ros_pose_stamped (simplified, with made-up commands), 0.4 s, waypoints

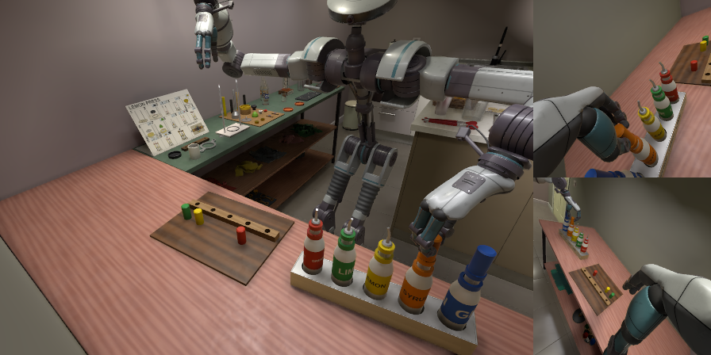R 535 -366 516, 0 0 -100, 74 68 0, 119, tips 21 -14 152, 30 130 154, 6 130 155. L 618 563 261, 2 -2 -100, -97 26 -2, 18, tips 22 -38 152, 34 -76 154, 9 -76 153. Base. Camera 1130 661 677, -55 -66 -52, -75 66 -4
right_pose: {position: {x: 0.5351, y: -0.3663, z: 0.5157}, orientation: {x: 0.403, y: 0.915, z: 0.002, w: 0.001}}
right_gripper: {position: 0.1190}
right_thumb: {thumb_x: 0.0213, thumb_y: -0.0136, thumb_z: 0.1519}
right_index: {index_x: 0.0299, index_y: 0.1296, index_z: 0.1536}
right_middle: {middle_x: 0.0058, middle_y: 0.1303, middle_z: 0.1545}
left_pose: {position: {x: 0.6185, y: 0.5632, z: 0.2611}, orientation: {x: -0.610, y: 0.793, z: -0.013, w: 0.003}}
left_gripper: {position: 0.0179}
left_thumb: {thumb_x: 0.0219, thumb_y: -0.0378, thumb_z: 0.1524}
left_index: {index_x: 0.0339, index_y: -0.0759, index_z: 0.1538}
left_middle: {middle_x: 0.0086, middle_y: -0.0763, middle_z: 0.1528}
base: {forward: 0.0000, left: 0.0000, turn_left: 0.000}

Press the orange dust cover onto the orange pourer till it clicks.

right_pose: {position: {x: 0.5385, y: -0.3636, z: 0.5161}, orientation: {x: 0.403, y: 0.915, z: 0.000, w: 0.000}}
right_thumb: {thumb_x: 0.0212, thumb_y: -0.0135, thumb_z: 0.1519}
right_index: {index_x: 0.0300, index_y: 0.1295, index_z: 0.1536}
left_pose: {position: {x: 0.6185, y: 0.5643, z: 0.2666}, orientation: {x: -0.610, y: 0.792, z: -0.024, w: 0.005}}
left_gripper: {position: 0.0029}
left_thumb: {thumb_x: 0.0264, thumb_y: -0.0745, thumb_z: 0.1373}
left_index: {index_x: 0.0306, index_y: -0.0579, index_z: 0.1472}
left_middle: {middle_x: 0.0081, middle_y: -0.0585, middle_z: 0.1454}
base: {forward: 0.0002, left: 0.0000, turn_left: 0.000}
